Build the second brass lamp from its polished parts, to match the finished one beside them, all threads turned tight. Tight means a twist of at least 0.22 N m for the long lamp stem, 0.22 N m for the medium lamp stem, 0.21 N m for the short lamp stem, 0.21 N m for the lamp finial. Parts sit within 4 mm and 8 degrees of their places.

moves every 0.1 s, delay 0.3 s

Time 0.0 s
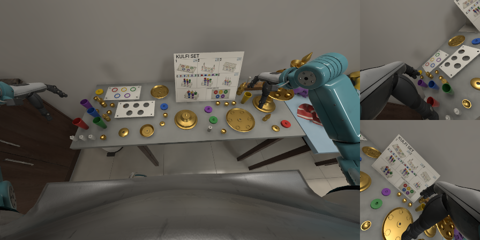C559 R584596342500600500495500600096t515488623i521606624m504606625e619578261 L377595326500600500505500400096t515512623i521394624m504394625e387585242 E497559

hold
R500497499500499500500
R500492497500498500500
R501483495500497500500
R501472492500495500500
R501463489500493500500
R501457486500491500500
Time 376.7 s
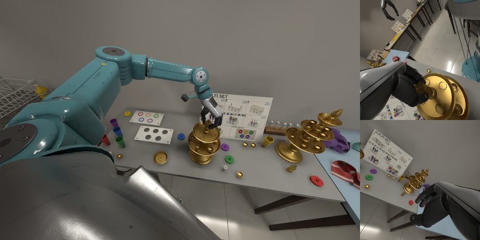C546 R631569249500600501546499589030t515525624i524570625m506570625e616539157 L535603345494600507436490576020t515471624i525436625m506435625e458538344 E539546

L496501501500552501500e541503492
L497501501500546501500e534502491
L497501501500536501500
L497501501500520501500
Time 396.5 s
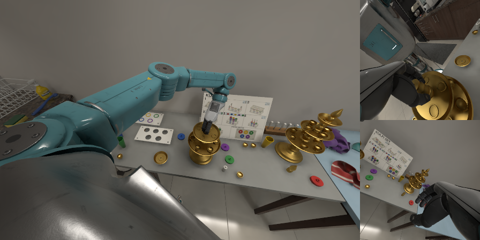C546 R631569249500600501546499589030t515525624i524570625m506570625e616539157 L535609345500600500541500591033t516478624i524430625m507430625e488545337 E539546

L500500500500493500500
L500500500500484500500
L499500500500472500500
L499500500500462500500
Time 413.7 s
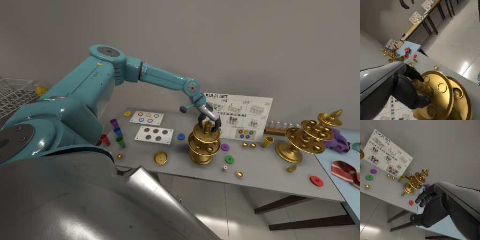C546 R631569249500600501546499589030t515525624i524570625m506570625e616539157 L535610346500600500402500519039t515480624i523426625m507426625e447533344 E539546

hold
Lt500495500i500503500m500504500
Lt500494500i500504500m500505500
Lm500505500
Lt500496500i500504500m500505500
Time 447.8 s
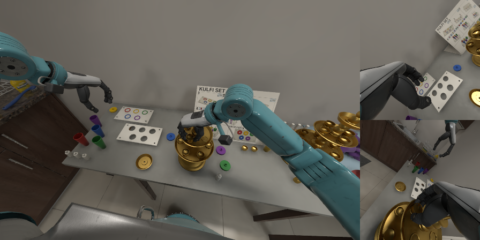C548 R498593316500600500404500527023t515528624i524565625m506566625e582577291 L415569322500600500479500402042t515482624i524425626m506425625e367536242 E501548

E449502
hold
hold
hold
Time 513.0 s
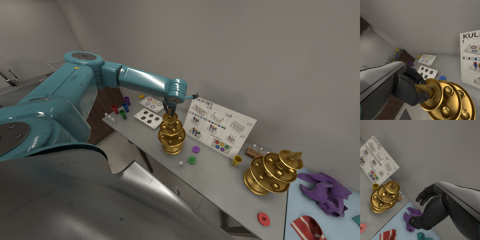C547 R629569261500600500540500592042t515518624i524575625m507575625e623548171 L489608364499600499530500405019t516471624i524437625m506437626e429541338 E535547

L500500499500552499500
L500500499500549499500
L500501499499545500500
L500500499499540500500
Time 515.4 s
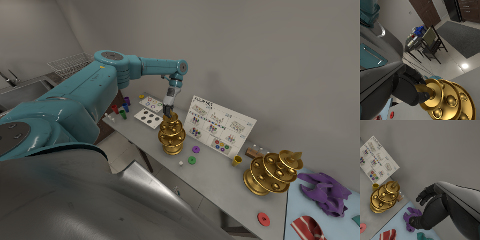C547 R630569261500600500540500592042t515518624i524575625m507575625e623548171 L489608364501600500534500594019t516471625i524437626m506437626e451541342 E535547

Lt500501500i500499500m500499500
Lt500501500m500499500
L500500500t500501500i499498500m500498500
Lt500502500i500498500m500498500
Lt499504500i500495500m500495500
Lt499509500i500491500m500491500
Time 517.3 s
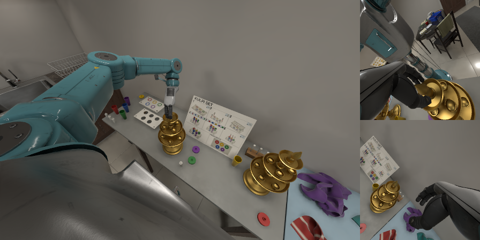C547 R629569261500600500540500592042t515518624i524575625m507575625e623548171 L489608364500600501487499599040t515481625i524426626m507426626e442542341 E535547

L500500500500447499500
L500500500500448499500
L500499499500450499500e462493480
L500499499500451499500
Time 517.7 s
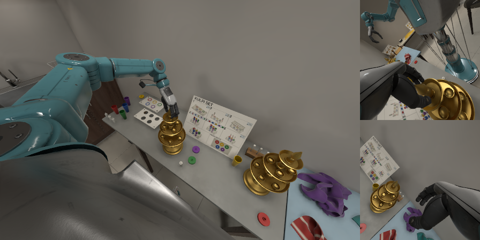C547 R629569261500600500540500592042t515518624i524575625m507575625e623548171 L489609364499600501421499562040t515481625i524426626m507426626e423541335 E535547

L501500500500455499500
L501500499500462499500
L501499499500466499500
L500500499500466500500
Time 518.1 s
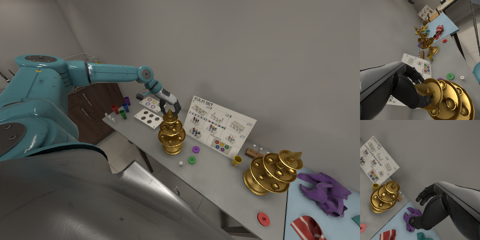C547 R630569261500600500540500592042t515518624i524575625m507575625e623548171 L489609364499600500400499494040t515481625i524426626m507426626e409539327 E535547

L500500500500466500500
L501500501500466500500
L501500501500464500500
L501500501501458500500
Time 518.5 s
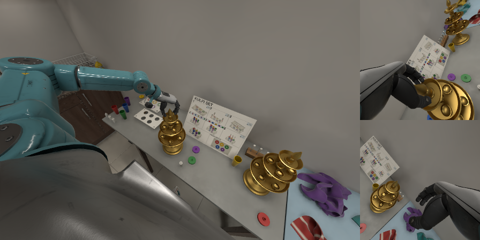C547 R630569261500600500540500592042t515518624i524575625m507575625e623548171 L489609364499600500419499442040t515481625i524426626m507426626e405539324 E535547

L501499501501453499500
L501499501501450499500e531502521
L500500501500448500500
L500500501500447501500
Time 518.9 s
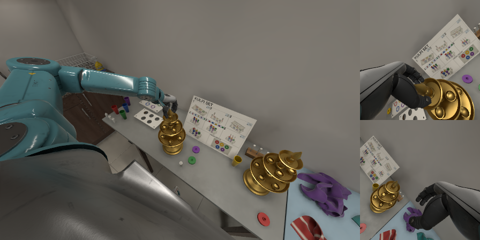C547 R630569261500600500540500592042t515518624i524575625m507575625e623548171 L489609364500600499469499405040t515481625i524426626m507426626e410540328 E535547

L500500500500449501500e548502521
L500500500500454501500
L500500500500464501500
L500500499499481501500
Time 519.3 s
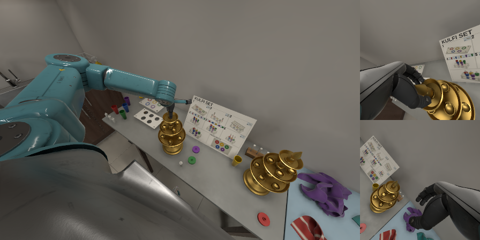C547 R629569261500600500540500592042t515518624i524575625m507575625e623547171 L489608364501600500543500410040t515481625i524426626m507426626e427540337 E535547

L500501499499494501500
hold
L500500500
Lt500494500i500505500m500505500
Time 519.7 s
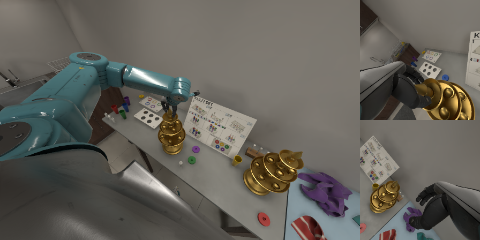C547 R629569261500600500540500592042t515518624i524575625m507575625e623548171 L489608364500600500564500423040t515481625i524426626m507426626e435542340 E535547

Lt500493500i500506500m500506500
Lt500493500i500506500m500506500
Lt500494500i500506500m500506500
Lt500494500i500506500m500506500
Lt500495500i500506500m500503500
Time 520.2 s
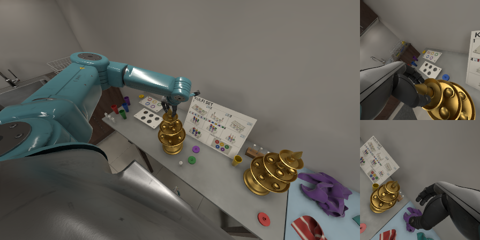C547 R629569261500600500540500592042t515518624i524575625m507575625e623548171 L489608364499600500564500423029t515475625i524431626m507431626e435542340 E535547

Lt500498499i500502499
Lt500492498i500504499m499505498
Lt501486496i499506498m499508497
Lt501482495i499508498m499510496
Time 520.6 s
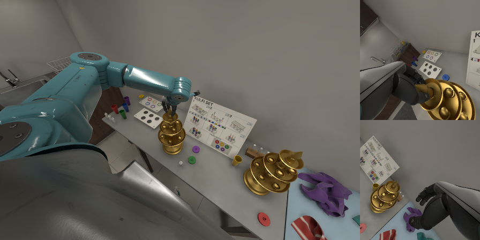C547 R629569261500600500540500592042t515518624i524575625m507575625e623548171 L489608364500600500564500423022t515472625i524436626m507435626e435541340 E535547

L500500500m500509496
L500500500500501500500i499508497m500509496
L500500500500505500500
L500500500500515500500
L500500500500527500500
L500500500500540499500e467494488
L500500500500550499500
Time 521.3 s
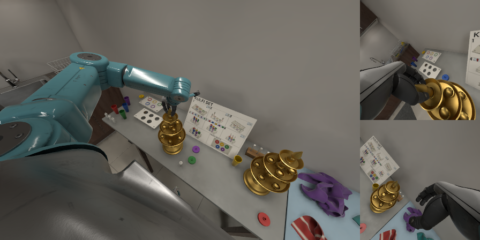C547 R629569261500600500540500592042t515518624i524575625m507575625e623548171 L489608364499600499559500420019t515471625i524437625m506436626e433541339 E535547

L500500500500554500500
L500500499500554500500
L500500499500552500500
L500500499500549499500
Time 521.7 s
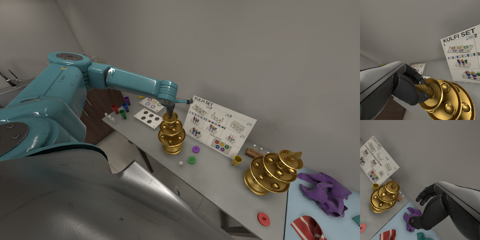C547 R630569261500600500540500592042t515518624i524575625m507575625e623548171 L489608364499600499491499400019t515471625i524437625m506436625e417540332 E535547

L500500499500543499500
L500500500500537499500
L500500500500535500500
L500500500500535500500e504495505
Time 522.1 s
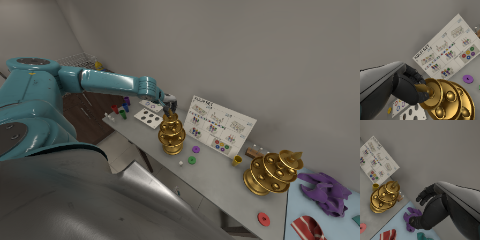C547 R630569261500600500540500592042t515518624i524575625m507575625e623548171 L489608364499600500433499426019t515470625i524437625m506436625e405540324 E535547

L500500500500535500500
L500500500500534500500
L500500500500538500500
L500500500500546500500
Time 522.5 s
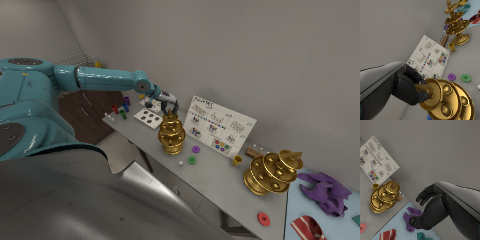C547 R630569261500600500540500592042t515518624i524575625m507575625e623548171 L489609364499600500405499470019t515470625i524437625m506436625e407538325 E535547

L500500500500552499500
L501500500500555499500
L501500499500555500500
L501500499500555501500
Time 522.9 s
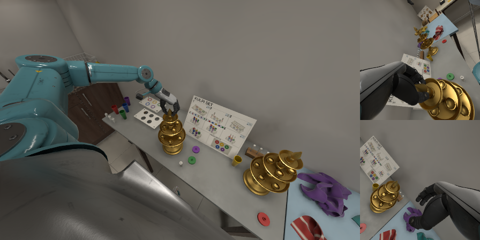C547 R629569261500600500540500592042t515518624i524575625m507575625e623548171 L489609364500600500408500540019t516470625i524437625m506436625e417540332 E535547

L500500499500556501500
L500500499501556500500e548498512
L500500499501552501500
L500500500501545501500
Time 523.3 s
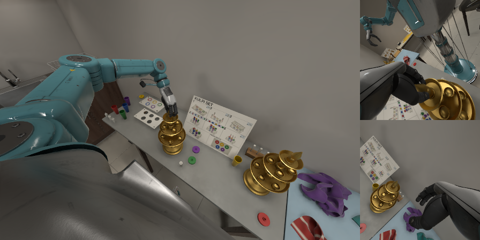C547 R630569261500600500540500592042t515518624i524575625m507575625e623548171 L489609364501600500457500590019t516471625i524437625m506436625e437543340 E535547

L500499500500533501500
L500499500500517501500
hold
hold
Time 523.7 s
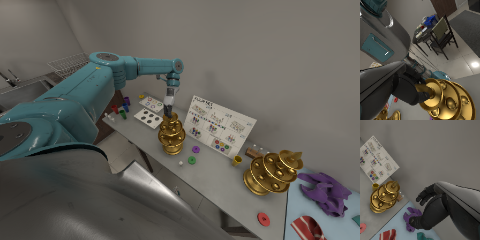C547 R629569261500600500540500592042t515518624i524575625m507575625e623548171 L489609364501600500526500597019t516471625i524437625m506436625e450542342 E535547

Lt500486496i498506499m500506498
Lt500494499i499502500m500502500
Lt500501500i500500499m500499500
L500500499t500501500i501499500
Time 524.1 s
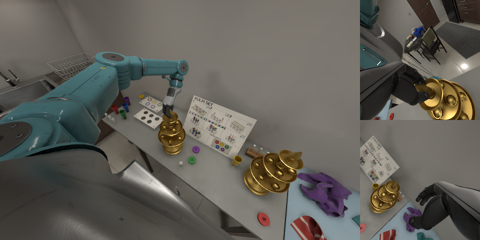C547 R629569261500600500540500592042t515518624i524575625m507575625e623548171 L489609364501600500534500594019t516471625i524436625m506436626e451542342 E535547

Lt500502500i500498500m500498500
Lt500502500i500498500m500498500
Lt500505500i500495500m500495500
Lt499508499i500492500m500492499
Lt499506499
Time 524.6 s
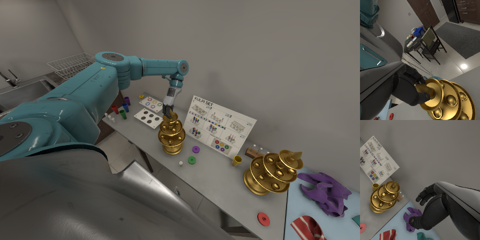C547 R629569261500600500540500592042t515518624i524575625m507575625e623548171 L489609364501600500534500594026t517474625i524434625m506433626e451542342 E535547

Lm500496500
Lt499500500
hold
hold
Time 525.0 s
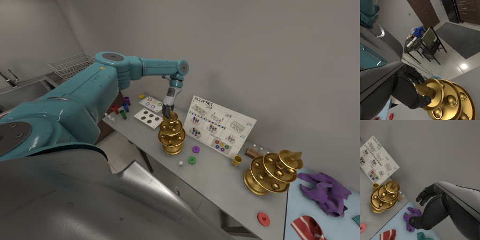C547 R630569261500600500540500592042t515518624i524575625m507575625e623548171 L489609364500600500534500594040t515481624i524426625m506426625e451542342 E535547

L500500500500495500500e499495500
L500500500500488500500e494497499
L500500500500477500500
L499500500500466500500
L499500500500457500500
L499500500500451500500e461498493
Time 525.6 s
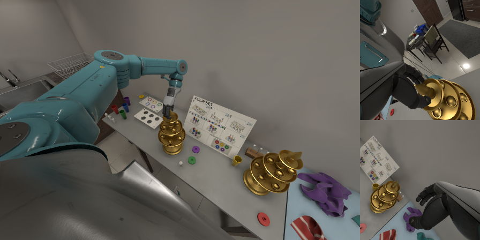C547 R629569261500600500540500592042t515518624i524575625m507575625e623548171 L489609364500600500522500598039t515480624i524426625m506426625e448542342 E535547

L500500499500448500500
L500500499500448499500
L500500499500448499500
L500500500500448499500e456492480
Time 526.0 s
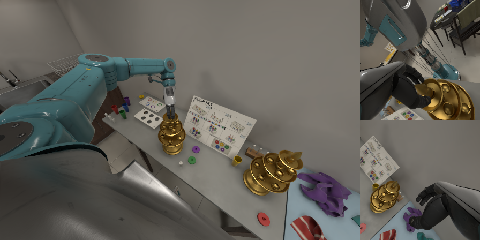C547 R630570261500600500540500592042t515518624i524575625m507575625e623548171 L489609364499600501458499591039t515480624i524426625m506426625e432542339 E535547

L500500500500450499500
L500500499501452499500
L501499499501456500500
L501499499500462499500
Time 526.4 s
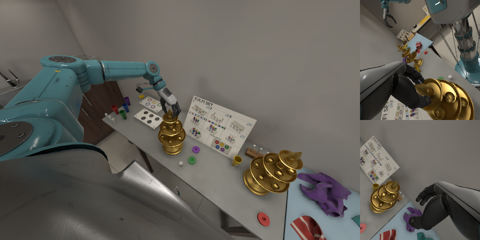C547 R629569261500600500540500592042t515518624i524575625m507575625e623548171 L489609364499600500404499526039t515480624i524426625m506426625e414539331 E535547

L501500500500465499500
L500500500500466499500
L501500500500467499500
L500500500500466500500
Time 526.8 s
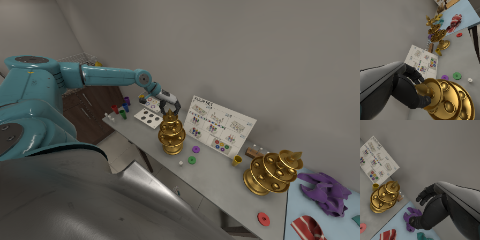C547 R630569261500600500540500592042t515518624i524575625m507575625e623548171 L489609364499600500405499468039t515480624i524426625m506426625e406539325 E535547

L501500500500463500500
L501499501500457500500
L501500501500453500500
L501499502501450500500
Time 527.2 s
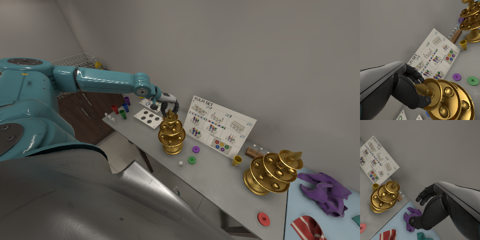C547 R630569261500600500540500592042t515518624i524575625m507575625e623548171 L489609364499600500428499431039t515480624i524426625m506426625e406539325 E535547

L500500501501448500500e539500524
L500500501500447500500
L500500501500449501500
L500501500500455501500
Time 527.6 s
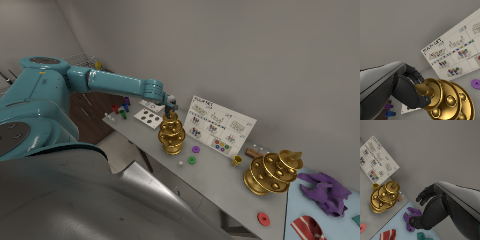C547 R629569261500600500540500592042t515518624i524575625m507575625e623548171 L489608364500600499490499400039t515480624i524426625m506426625e418541333 E535547

L500500499500466501500
L500500499499482501500
hold
hold
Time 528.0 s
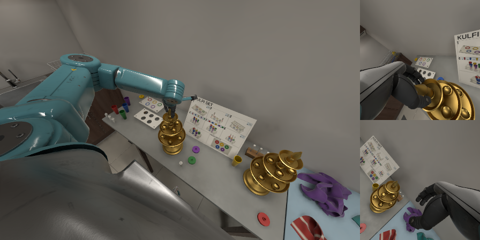C547 R629569261500600500540500592042t515518624i524575625m507575625e623548171 L489609364501600500556500417039t515480624i524426625m506426625e433543339 E535547

Lt500498500i499502500m500502500
Lt500494500i499505500m500505500
Li500505500m500505500
Lt500495500i500505500m500505500
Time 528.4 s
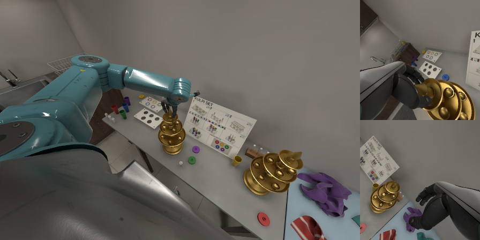C547 R630569261500600500540500592042t515518624i524575625m507575625e623548171 L489608364500600500564500423038t515480624i524427625m506426625e435543340 E535547

Lt500496500i500505500m500505500
Lt500496500i500505500m500505500
Lt500495500i500505500m500505500
Lt500499500i500501500m500501500
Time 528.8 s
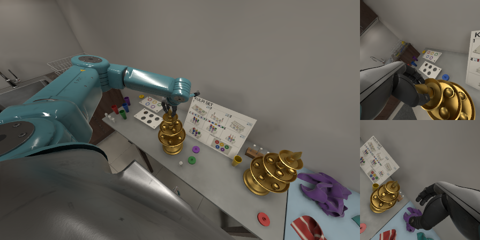C547 R630569261500600500540500592042t515518624i524575625m507575625e623548171 L489608364500600499564500423025t515473625i524433625m506433625e435543340 E535547

Lt500493498i499503499m500503498
Lt501487496i499505498m500506497
Lt501484495i499507498m500508497
Li499507498
L500500500500502500500i499508498m499508497
L500500500500511500500
L500500500500521500500e484493496
L500500500500535500500
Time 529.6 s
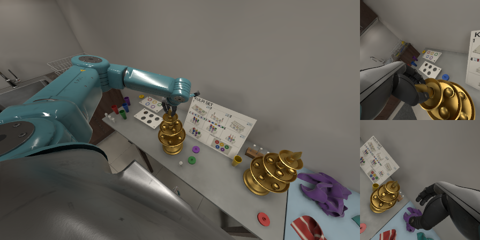C547 R629569261500600500540500592042t515518624i524575625m507575625e623548171 L489609364500600499564500423019t515470624i524436625m507435625e435543340 E535547

L499500500500547499500
L499500500500553499500
L500500500500555500500
L500500500500553500500
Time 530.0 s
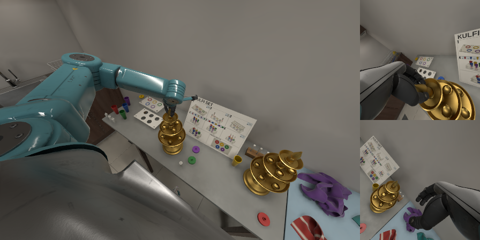C547 R629569261500600500540500592042t515518624i524575625m507575625e623548171 L489609364499600499529500404019t516470624i524437625m506436625e423541336 E535547

L500500499500550499500
L500500500500546499500
L500500500500540499500
L500500500500536500500e497495499
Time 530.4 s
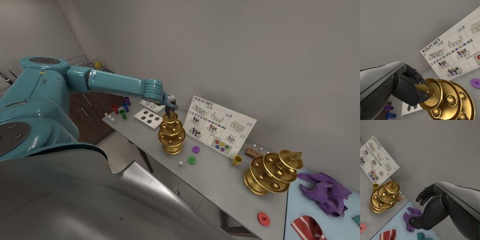C547 R630569261500600500540500592042t515518624i524575625m507575625e623548171 L489609364499600500444499417019t516470624i524437625m506436625e407540326 E535547

L500500500500534500500
L500500500500534500500
L500500500500535500500
L500500501500537500500
